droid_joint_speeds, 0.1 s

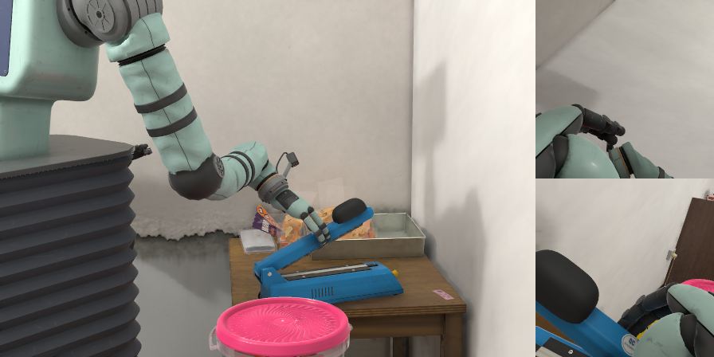R joints 24 13 -22 80 103 129 -74, 481 -309 135, 50 -29 -82, -49 -87 1, 27, tips 13 23 103, 18 61 104, 4 63 104. L joints 23 44 -57 80 -19 80 89, 338 107 264, -45 -88 17, -85 36 -38, 81, tips 13 10 103, 18 -89 104, 3 -89 105. Torso joints 209. Camera -807 -1321 597, 73 65 -21, 66 -75 -2

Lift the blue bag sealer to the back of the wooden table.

[0.08, -0.04, 0.03, -0.33, 0.21, -0.35, 0.31, 0.54, 0.000, 0.000, 0.000, 0.000, 0.000, 0.000, 0.000, -0.027, 0.000, 0.00, 0.00, 0.00, 0.00, 0.00, 0.00, 0.00, 0.00, 0.000, 0.000, 0.000, 0.000, 0.000, 0.000, 0.000, 0.000, 0.000, 0.000]
